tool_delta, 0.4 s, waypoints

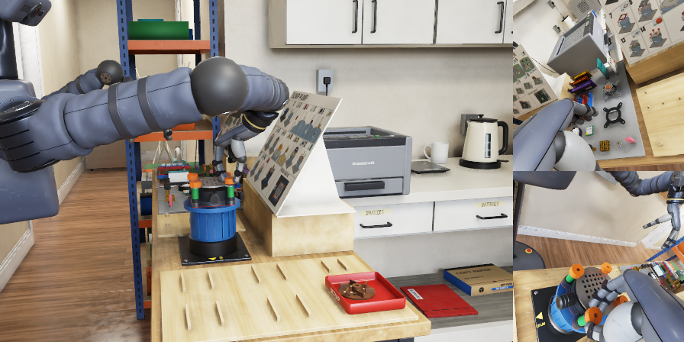R -65 251 1159, -3 100 2, -81 -3 58, 18, tips 16 29 124, 24 61 125, 7 62 125, -10 43 56, -22 42 51. L -321 206 1514, 0 100 0, -85 0 -53, 96, tips 15 12 123, 21 -106 124, 4 -106 125, -13 -107 122, -28 -104 102. Base. Camera 446, 0 20 98, 100 1 0

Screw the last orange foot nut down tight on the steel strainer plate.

R500500500499496590485t500513497i499494498m499492497r500499500l501499501 L499500500 B500500500
